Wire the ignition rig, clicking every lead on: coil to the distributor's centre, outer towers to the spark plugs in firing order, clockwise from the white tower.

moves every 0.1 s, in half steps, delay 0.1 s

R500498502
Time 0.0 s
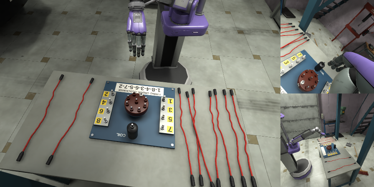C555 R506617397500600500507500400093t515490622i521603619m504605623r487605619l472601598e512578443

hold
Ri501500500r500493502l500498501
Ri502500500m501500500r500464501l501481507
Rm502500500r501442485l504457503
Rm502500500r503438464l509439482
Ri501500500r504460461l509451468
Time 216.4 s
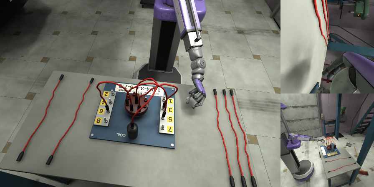C555 R580695373443555439565485426027t515527622i524568623m506569623r492532579l482532570e583657444

R541512535525464482500
R545502528523464483500
R554494524525464483500
R560494525531464483500
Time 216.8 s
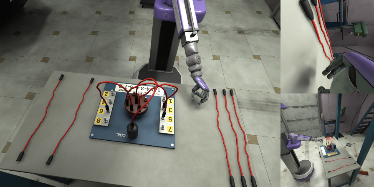C555 R592698381472573438584487447027t515527622i524568623m506569623r492532579l482532570e577651446

R564494526540464487500
R564494526548466491500
R566492525552470497500
R568488523552472498500
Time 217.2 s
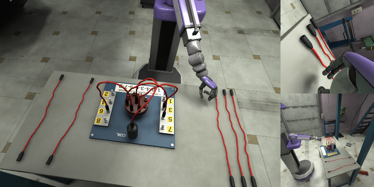C555 R607698388491590458594494466027t515527622i524568623m506569623r492532579l482532570e581643436

R567484519549474500500
R564484516546476499500
R552486513537482499500
R543488511531486501500
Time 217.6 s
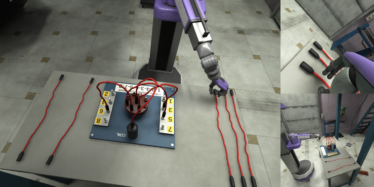C555 R620696392495599486598503481027t515527622i524568623m506569623r492532579l482532570e589638425

R525492506520490501500
hold
hold
R498496501
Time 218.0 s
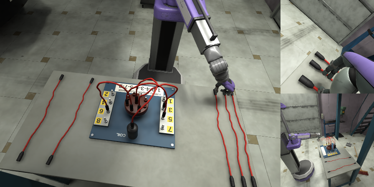C555 R626695394494600500599506489027t515527622i524568623m506569623r492532579l482532570e594637417

hold
R495510511
R490530522500496500500
R490540524
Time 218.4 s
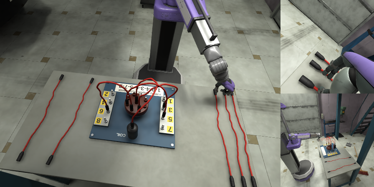C555 R626696396495600500599505489027t515527622i524568623m506569623r492532579l482532570e593639419

R494542517
R495536511
R497528505
R498514501
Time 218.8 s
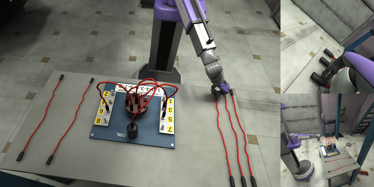C555 R624704399494600500599506491027t515527622i524568623m506569623r492532579l482532570e593645420

hold
R498504501
hold
Ri500499500
Rt500504500i500496500m500497501
R498502501501500502500i500495500m500496501
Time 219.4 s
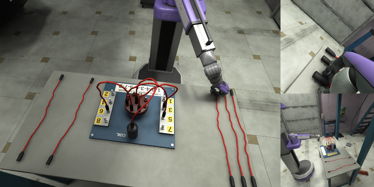C555 R625706399495600500599505491026t515527622i524568623m506568622r492532579l482532570e593646420

Rt500505500i500494499
Rt499504500i500494499m500495500
Rt499504500m500494500
R496504501t500499500i500499500m500494500
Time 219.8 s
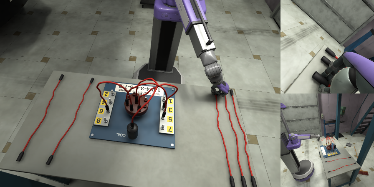C555 R625705399494600500599506491017t515532622i524562622m506565623r492532579l482532570e593646420

Rt500499500i500503501m500495500
Rm500495500
Rm500495500
Rm500495500
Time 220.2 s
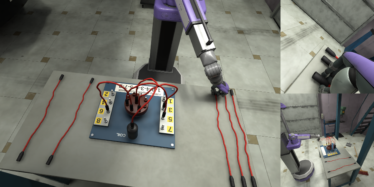C555 R625706399494600500599506491015t515531622i524563623m506559623r492532579l482532570e593646420

Rt501511497i499494499m500497498r500499498
Rt503524490i498487497m499492495r500499496l501499497
Rt504534483i497482495m499486492l501499496
Rm499485492r500499496
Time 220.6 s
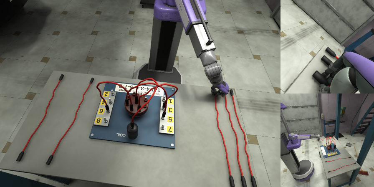C555 R624706399494600500599506491010t515533622i523560622m506557622r492531578l482532569e593646420

Rt504532483i498484494m499484492r500499496l501499496
Ri498484494r500499496l501500496
Rt504533483i498483494r500499496l501500496
Rm499484492r500499496l501500496
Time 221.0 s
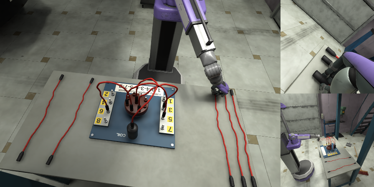C555 R624706399494600501599506491008t515535621i523560622m506556622r492530573l483531564e593646420

Rr500499496l501500496
Rr500499496
Rr500499496l500500497
Rr500500496
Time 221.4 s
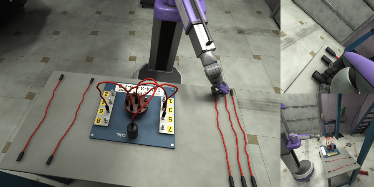C555 R624706399494600500599506491008t516534622i524559622m508555622r492529568l484531558e593646420

R497486503
R497464505
R484446517498498500500t503529486i497486495m496486493r500500497
R463438532495496497500t502525490i497489497m497488495
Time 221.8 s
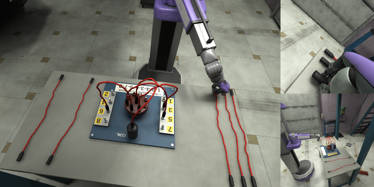C555 R623700400494600500599506491008t515534622i525559622m507556622r492529565l483531557e592641422

R438448549491492496500t503526489i497488496m498487494
R418462558488490497500t504529486i497486495m501486493
R405474559489488495500t504533483i497483494m498482491
R397482551491486496500t504535482i496482494
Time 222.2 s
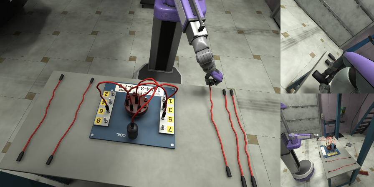C555 R610691409497600493600503497008t516534622i524559622m509556623r492528564l483531556e581635432

R393486541493484496500
R387488534492484498500m496482490
R385490531492486500500
R388492530494488500500
